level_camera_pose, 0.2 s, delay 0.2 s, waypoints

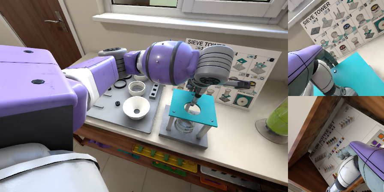R 330 404 -213, 61 0 79, 79 0 -61, 96, tips 15 -12 123, 21 106 124, 4 106 125, -13 107 122. L 200 337 319, -1 100 -1, -30 -1 -95, 55, tips 15 -10 124, 23 -80 125, 6 -80 125, -10 -42 57. Base. Head 50 46. Camera 498, 0 72 69, 100 0 0
R583601197561500579579500439096t500500500i500500500m500500500r500500500 L550584330499600499470499405055t500500500i500500500m500500500r500500500 B500500500 E500500

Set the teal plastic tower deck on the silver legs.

R583601197561501580580499439096 L550587330500600499471499404040t501482498i499509499m500510498r500501500 E499500
